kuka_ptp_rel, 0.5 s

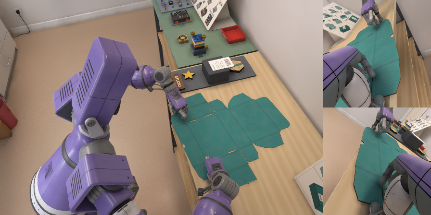R joints 79 66 -56 110 106 -54 -47, 459 -173 861, 5 16 -99, 25 95 17, 23, tips 16 20 107, 17 73 108, 6 43 74, -10 40 66. L joints 59 52 -27 112 90 -71 -39, 458 150 861, 5 -17 -99, -26 95 -17, 23, tips 16 -20 107, 17 -73 107, 6 -43 74, -10 -40 66. Torso joints 365. Base. Camera 200 -595 1898, 15 62 -77, 93 -34 -10

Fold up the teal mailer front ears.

R: PTP_REL {A1 0.00, A2 1.36, A3 1.18, A4 -0.42, A5 1.98, A6 -1.25, A7 -1.52}
R: GRIP(20.0)
R: SET_thumb({thumb_x 0.0, thumb_y 0.9, thumb_z -0.4})
L: PTP_REL {A1 1.56, A2 -1.21, A3 -0.94, A4 1.19, A5 -1.38, A6 -0.52, A7 2.77}
L: GRIP(20.4)
L: SET_thumb({thumb_x 0.1, thumb_y -1.1, thumb_z -0.8})
